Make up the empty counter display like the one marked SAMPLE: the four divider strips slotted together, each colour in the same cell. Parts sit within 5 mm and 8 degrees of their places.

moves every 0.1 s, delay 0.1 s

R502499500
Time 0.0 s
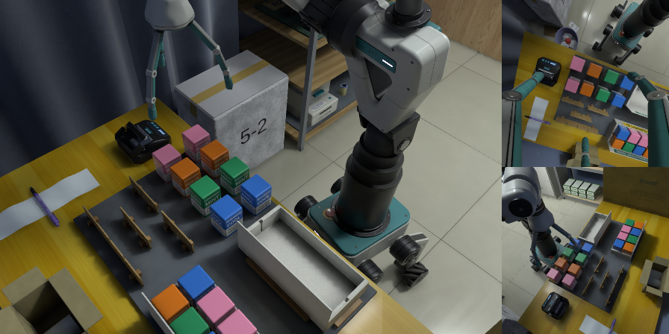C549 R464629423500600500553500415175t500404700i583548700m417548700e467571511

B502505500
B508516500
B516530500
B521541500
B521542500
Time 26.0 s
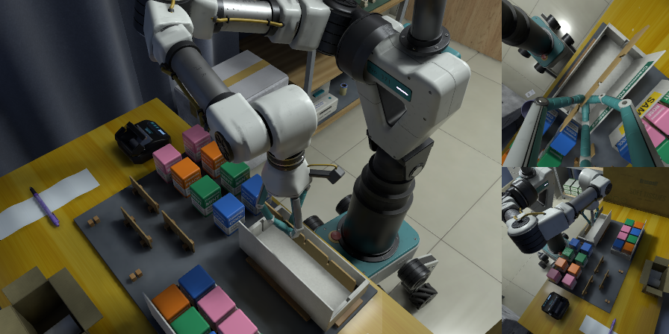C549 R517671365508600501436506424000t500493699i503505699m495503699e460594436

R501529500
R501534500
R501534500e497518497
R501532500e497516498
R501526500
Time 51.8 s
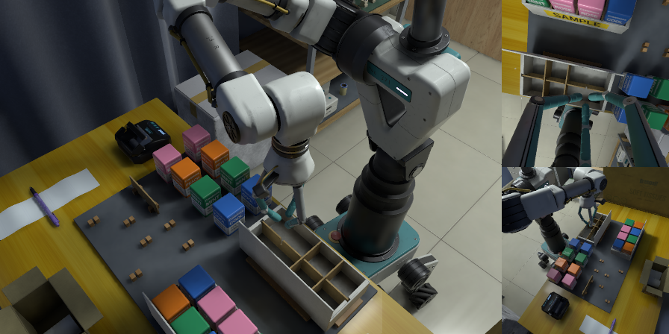C549 R514667369502600500463500593014t500486699i511507699m489507699e467575440

R450500520500526501500
R450501520501526501500
R450501520501526501500
R450501520501526501500e493506540
R449501520500526501500e495506539
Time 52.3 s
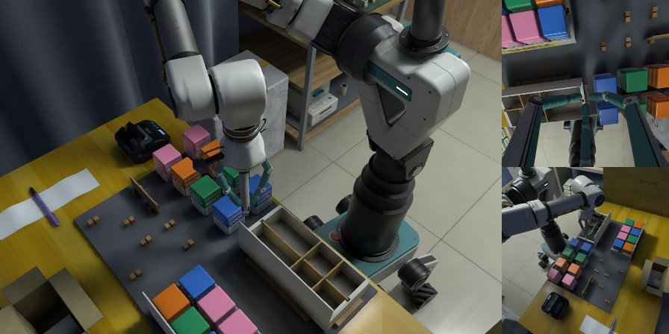C549 R494667377501600500498500600015t500486699i511507699m489507699e462577457

R450501520500526501500e496507536
R450501520500526501500e497507534
R450502520501526501500e497508531
R450502520501525501500e498508528
R449501520501525501500e498509527
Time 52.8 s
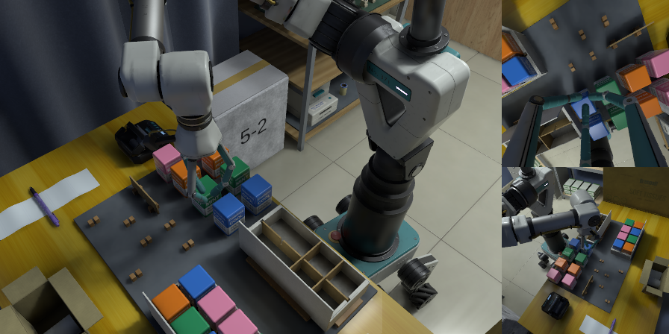C549 R474668385501600500532500595015t500486699i511507699m489507699e461579471

R449502520500526501500e499509524
R449502520500526501500e499509523
R450504521500526501500e499509521
R451507520500524501500
R454511519501521501500
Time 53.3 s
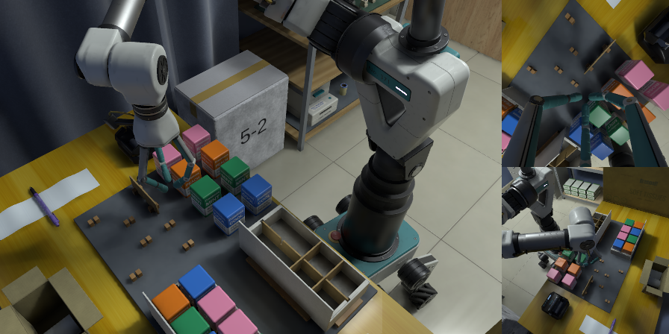C549 R454669393501600500562500579015t500486699i511507699m489507699e461582480

R463515515501516501500
R473517511
R486513506500505501500
hold
R499502501
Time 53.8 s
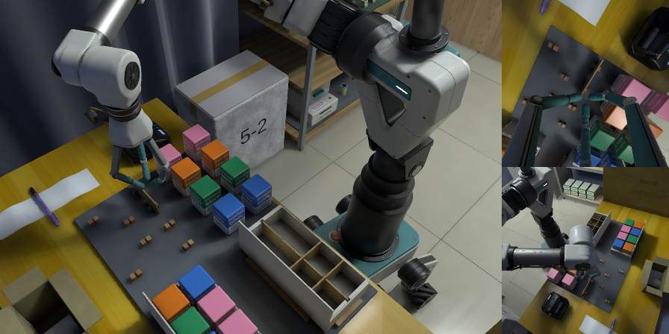C549 R442675398500600500574500567015t500486699i511507699m489507699e460586484

hold
hold
R501508499
R501517499
R501528499
R501533500
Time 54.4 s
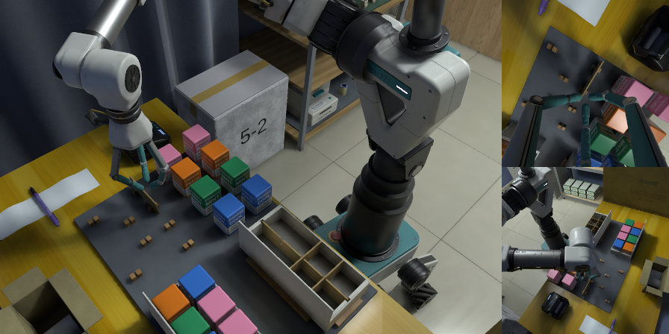C549 R441677398500600500575500566015t500486699i511507699m489507699e459587484

R501531500e492524499
R501525500
R501516500
hold
hold
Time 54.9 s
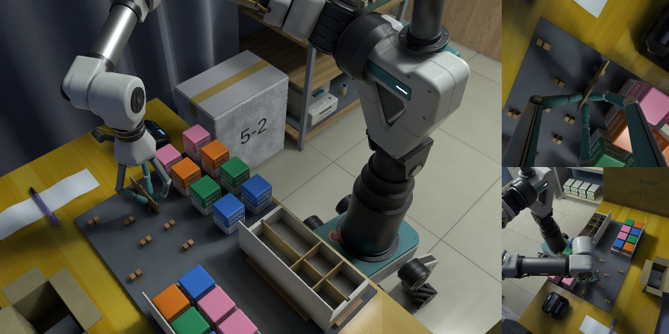C549 R441689398500600500575500566015t500486699i511507699m489507699e457593483

hold
hold
hold
Rt500504500i497498500m504497500
hold
Ri497498500
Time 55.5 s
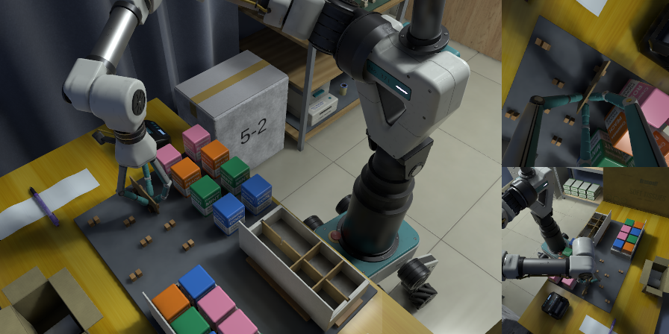C549 R441689398500600500575500566011t500488699i510506699m490506699e457594483

Rt500504500i496498500m504498500
Ri496498500m504498500
Rt500499500i496498500
Ri496497500m499500500
Rt500502499i499499499m502498499
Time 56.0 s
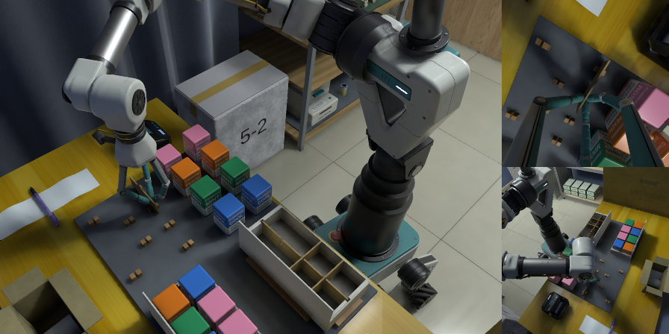C549 R441689398500600500575500566004t500490699i506504700m494504700e457594483

Rt500509498i492495496m510494496
Rt500515495i485491492m518490492
Rt500517493i480488490m521488489
Rm520488490
R502494500t500515494
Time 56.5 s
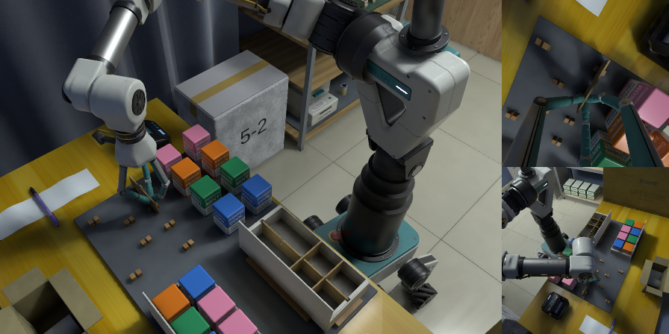C549 R441689398500600500575500566000t500493698i504503699m496503699e457594483

R502484500
R504470499500499500500
R508456498500497500500
R516449495500492500500
R527448492500485500500
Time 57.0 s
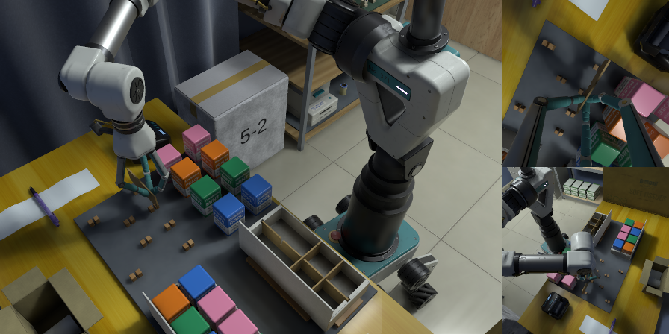C549 R442681398500600500574500568000t500493698i504503699m496503699e458592484

R538454489501479500500e506481495
R546461487501476500500e506480492
R551468485501474500500
R553474485500474500500
R555478485500473500500
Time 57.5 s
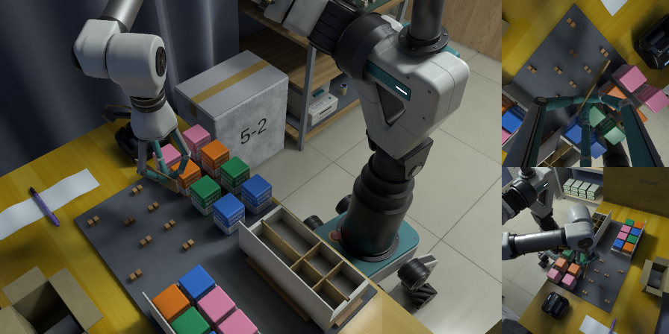C549 R457665393499600500552500585000t500493698i504503699m496503699e460584482

R556481484500473499500
R556481484500473499500
R557481484500474499500e504487478
R556481484500474500500
R556482484500474500500
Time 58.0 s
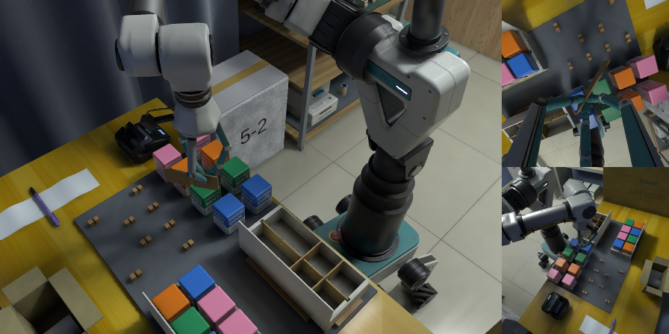C549 R478658387500600500519500598000t500493698i504503699m496503699e461579475

R557482484500473500500
R556482484500474499500
R557483484500474499500
R557485484500474499500e509488467
R557492484500473500500
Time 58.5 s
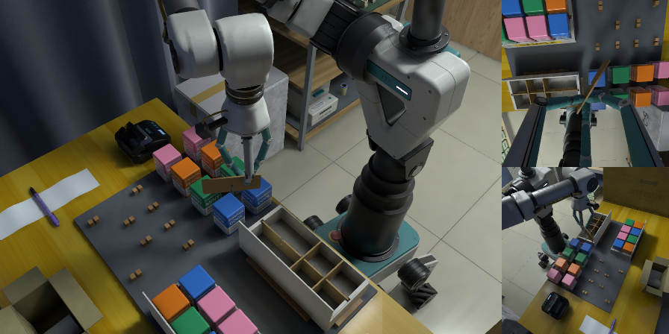C549 R499651381500600500484500599000t500493698i504503699m496503699e464573463

R556502484500473500500
R551517486500473500500
R541532489500474499500
R529544492500475499500
R518551496500477499500e492526475
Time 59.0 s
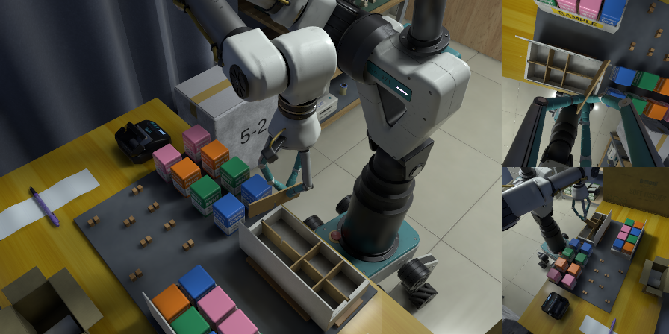C549 R518655375499600500451499587000t500493698i504503699m496503699e467571448

R510550498500481500500
R506543499500487500500
R503531500
R502518500
hold
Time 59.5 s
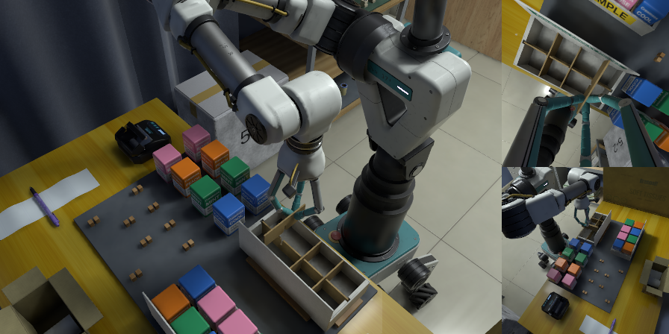C549 R521672374500600500434499575000t500493698i504503699m496503699e465579439

hold
R501500500
hold
hold
R499503498
R498509497
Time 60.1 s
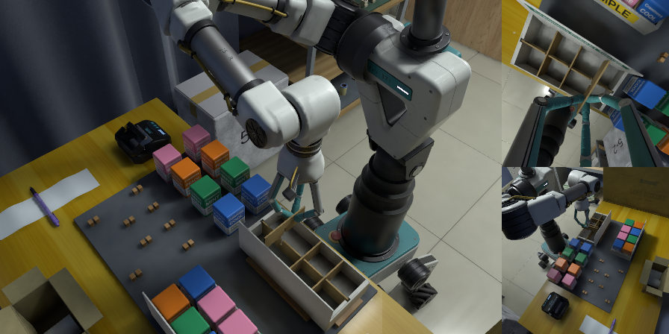C549 R521674375500600500434500575000t500493698i504503699m496503699e464580439

R497517497
R499524498500501499500
R500529499
R501530499
R501527500e497513494
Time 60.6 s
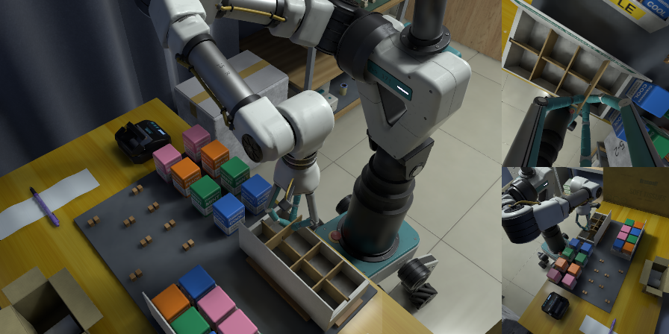C549 R520682374501600500434500575000t500493698i504503699m496503699e463584437

R502521500
R501513500
hold
hold
hold
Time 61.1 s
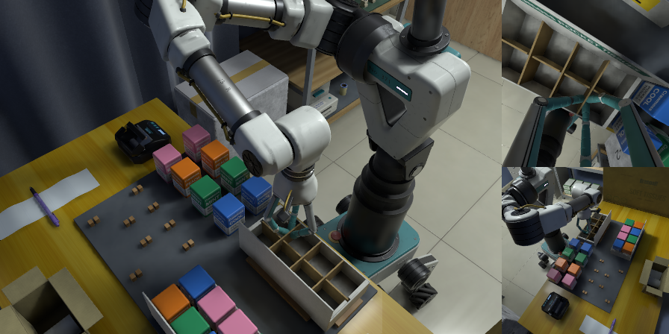C549 R520688374501600500434500576000t500493698i504503699m496503699e462588435

hold
Rt500511496i486491493m515491493
R501498500t500504499i495497498m505497498
R501496500t500499500i501500500m499500500
R501494500t500499500i501501500m499501500
R502489500t500499500i502501500m499501500
R502483499t500498500i502501500m498501500
R502478499t500497500i503501500m497501500
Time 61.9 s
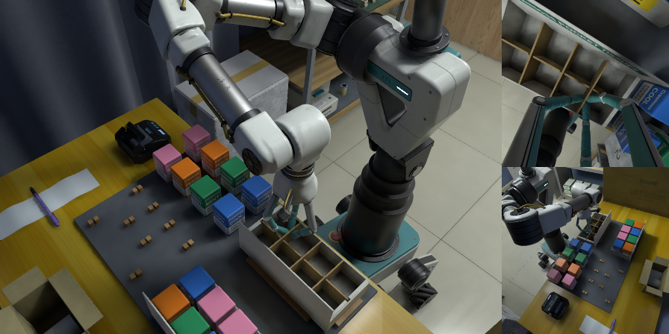C549 R520687374501600500434500576004t500490699i506505699m494505699e462587435

R501475499
R501481500i503501500m496502500
Ri503501500
Rt500499500m497501500
hold
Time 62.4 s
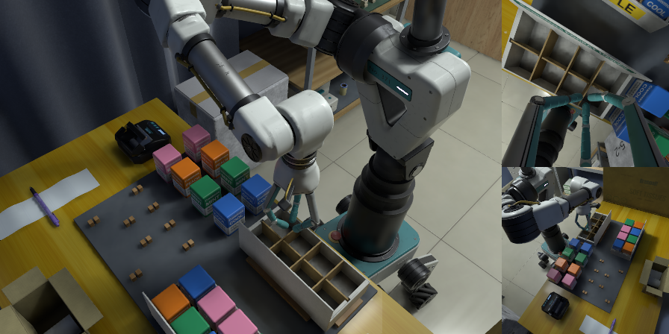C549 R520680374501600500435500576012t500488699i510506699m490507699e463584438

hold
hold
R499491503500498501500t500493500i506503500m494503500
R496483507500496501500t500488500i511506500m490505500
R490479515500490500500t500484500i515508500m486508500
R485480521500484500500t500483500i515509500m485508500
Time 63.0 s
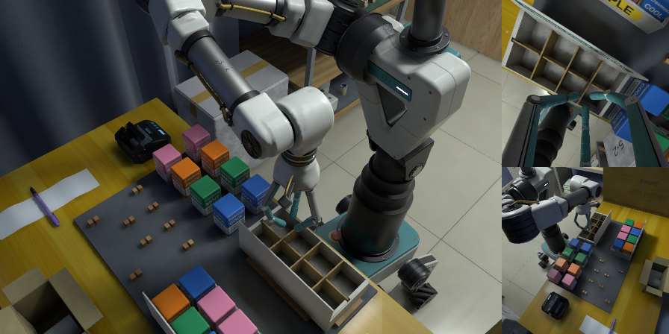C549 R519678374500600500433500575026t500480699i517510699m483510699e463583439

R481484526500479500500i511506500m489506500e489503541
R480488528500476500500e489507541
R480492529500474500500e490508542
R479494529500474500500
R479496528500474500500
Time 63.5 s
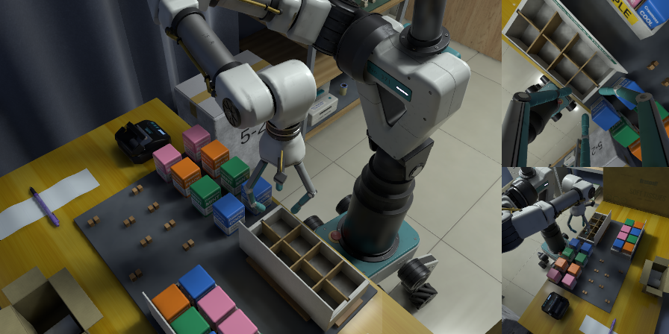C549 R512672384500600500416500555061t500463699i532518699m468518700e459584453

R479497529500474500500
R480498528501474501500
R479499529501474501500
R480499529501474501500
R479499529500474500500e500515546
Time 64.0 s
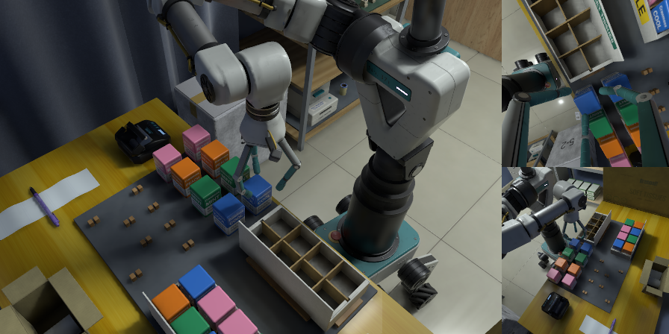C549 R504671395500600500403500523061t500463699i532518699m468518700e457589469

R479499529500474500500
R479498529500474500500
R480498528500474500500
R480498528501474500500
R480499529501474501500
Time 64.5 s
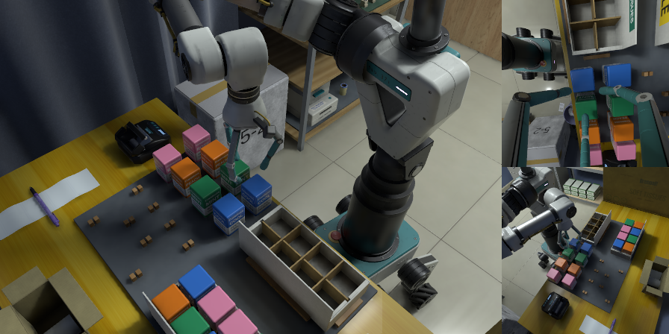C549 R495671406501600500401500489061t500463699i532518699m468518700e457595486

R480499529501474501500
R479499529500474501500
R479499529500474500500e514515542
R478498529500474500500e516514543
R479498529500475500500e517514540
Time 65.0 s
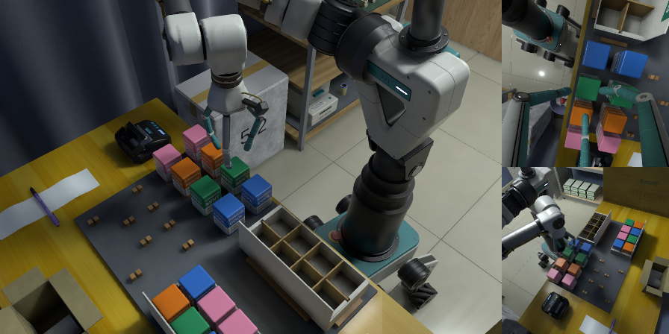C549 R487671418500600500410500456061t500463699i532518699m468518700e461601502

R480498527500480501500e517514538
R483499524501486501500e515511532
R488499517e511509523
R494499510501496500500
hold
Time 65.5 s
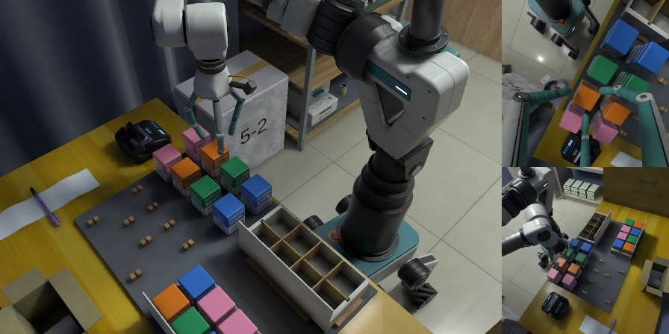C549 R479671428500600500424500435061t500463699i532518699m468518700e466605515

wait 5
R502498499
hold
hold
R502504499t500496500i503502500m496502500
R502511499
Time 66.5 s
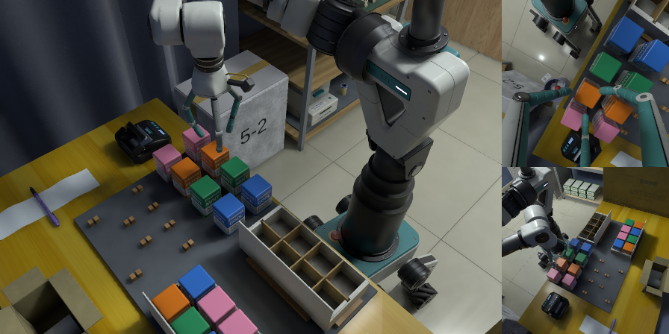C549 R479671429500600500425500434061t500463699i532518699m468518700e467606516

R502518499m497502500
R502521499
R502519500
R502516500
R501510500
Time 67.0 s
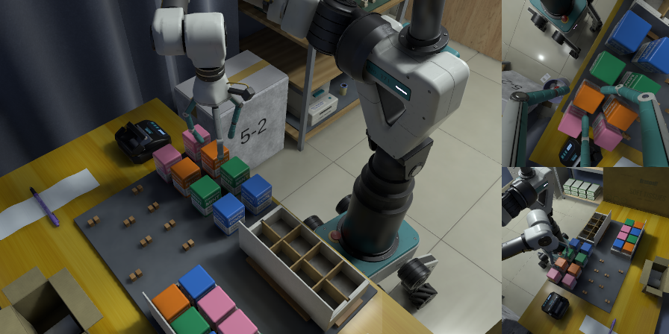C549 R479677429500600501425501434068t500459699i535520699m465520699e466608515

hold
hold
hold
hold
Rt500502500i498499500m502499500
Rt500508500i493496500m507496500
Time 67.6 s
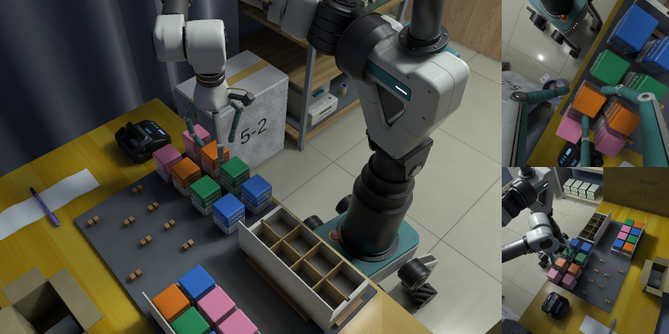C549 R479680429500600500425500434068t500459699i535520699m465520699e466609516

Rt500511500i490494500m510494500
Rt500511500i490494500m510494500
Rt500511501i501501500m500501500
Rt500511501
Rt500500499i493498498m507498498
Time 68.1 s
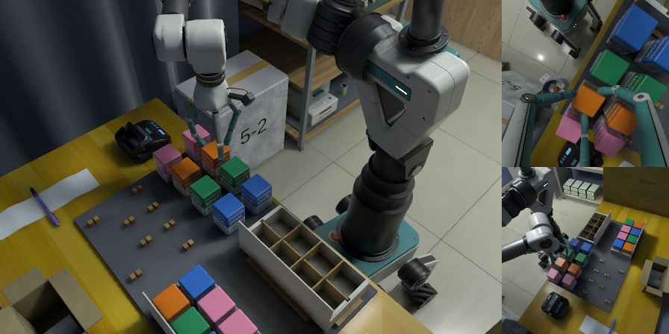C549 R479680429500600500425500434051t500475700i531517700m469517700e466609516

Rt500500498i488494498m512493497
hold
hold
R502497499
R502489499m510497498
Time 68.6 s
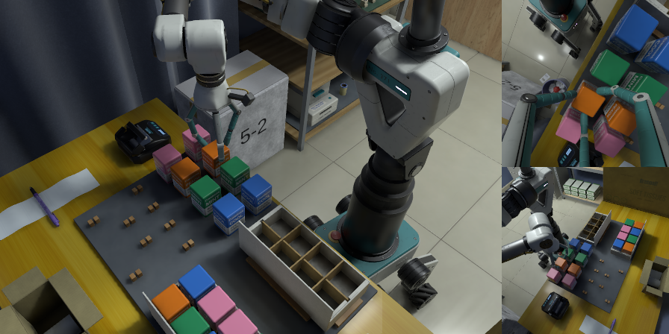C549 R479680429500600500425500434047t500475698i529514699m471514699e466609516

R502477499
R502461499e503487502
R503447497e502481498
R507437490t500502499e498474489
R513434481i492497498e494469478
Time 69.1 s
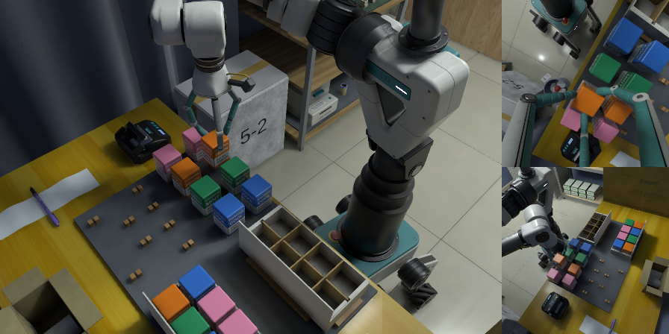C549 R479668428500600500425500434046t500475698i528514699m471514699e467606515

R522441467e488466459
R531452455e486462446
R538468444m509497499e485463434
R541481438e487466428
R543491435m508497499e490472423
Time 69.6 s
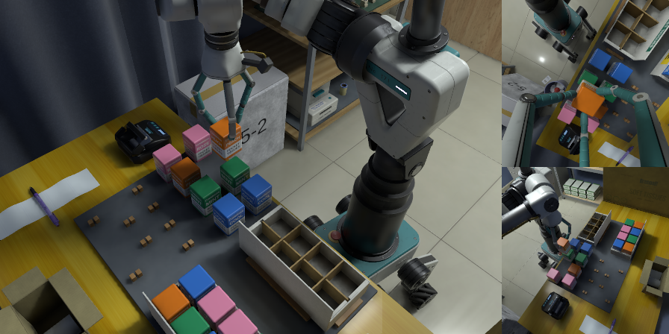C549 R488649414500600501425500434046t500475698i528514699m471514699e462592499

R544496434e494476422
R545499434e500478421
R545499434e505481421
R545500435e511483421
R544500434e515485424
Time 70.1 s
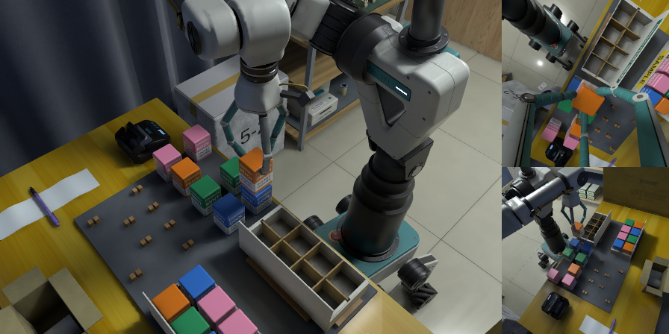C549 R504648388500600501425501434046t500475698i528514699m471514699e460580467

R544500434i492497498
R544500434
R544500434
R545501434i493497499e531495431
R544506435
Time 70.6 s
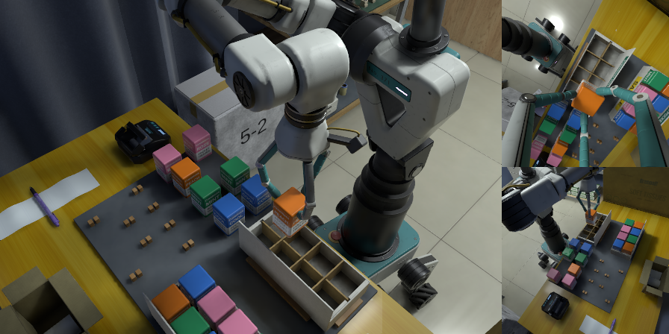C549 R520648363500600501425501434046t500475698i528513699m471514699e468575437

R543512437m508496498
R537524446
R530534456i492496498
R520537471
R513533483
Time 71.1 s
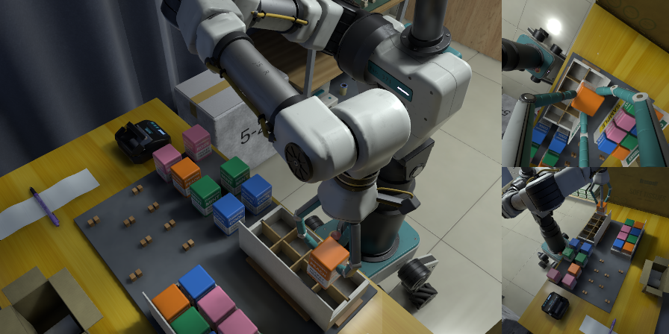C549 R534656341500600501425501434046t500475698i529513699m472513699e480577412

R506522492t500503500
R503512497i492497499
hold
hold
hold
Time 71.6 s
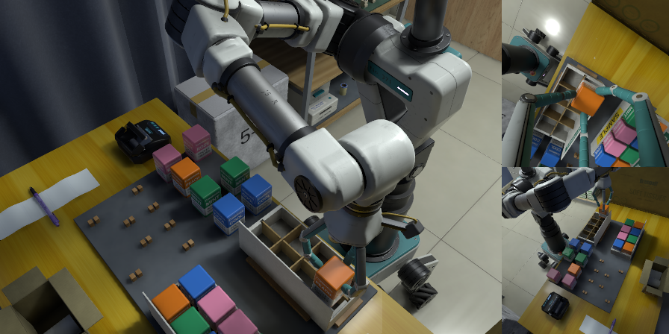C549 R536663338500600500425500434046t500475698i529513699m472513699e482582407

Rm507497498
hold
hold
R501499501
Re500497501
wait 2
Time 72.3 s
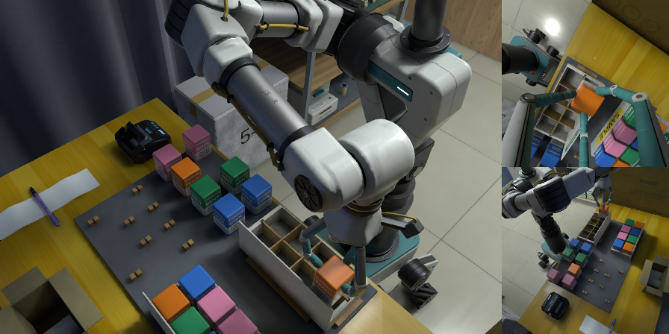C549 R536663338500600500425500434046t500474698i528513699m471513699e481581407

hold
hold
R499504498i493497498m507496499
R497509497499501500500
R496518496
R497526497499501499500
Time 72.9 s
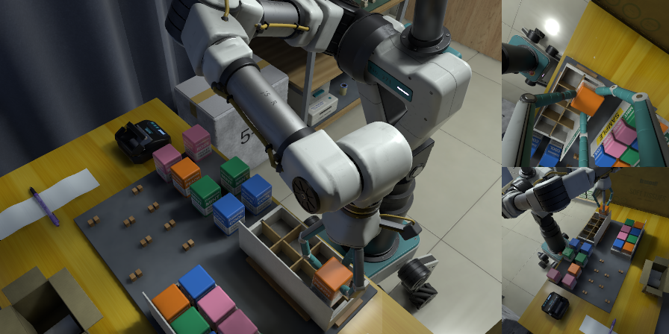C549 R536665338500600500425500434046t500474699i528513699m471512699e482581407

R499532499
R501534499499500500500
R501530500
R501523500
R502514500
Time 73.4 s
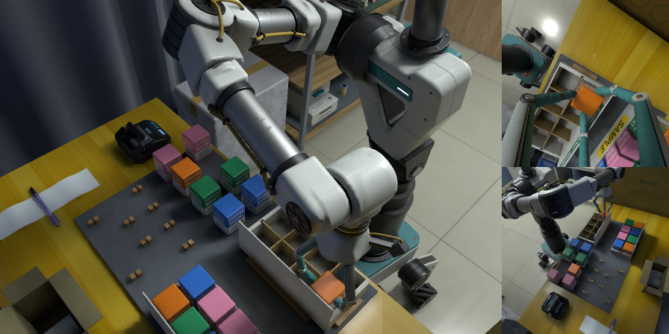C549 R535676337501600499425500434046t500474699i528513699m471512699e480587406

hold
hold
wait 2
Rt500502499i497498499m504499499
R502499501t500499500i499500500m500500501
R502497501i501500500m499500500
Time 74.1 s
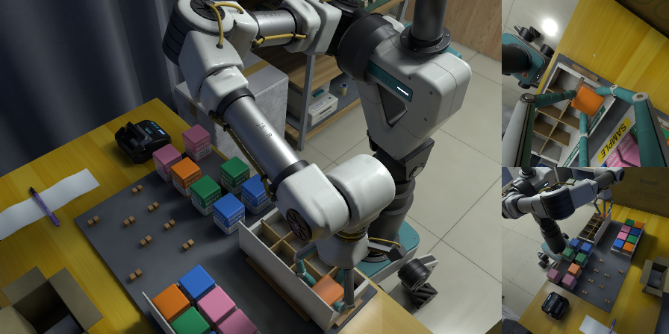C549 R535679337501600499425500434047t500474698i529513699m471513699e479589405

R502495501t500498500i501501500m498501500
R501490501t500497500i502501500
R498484502t500497500i502502500m498502500
R492480514t500492501i504504500m497504500
R484479528t500492501i502504500m498504500e482488530
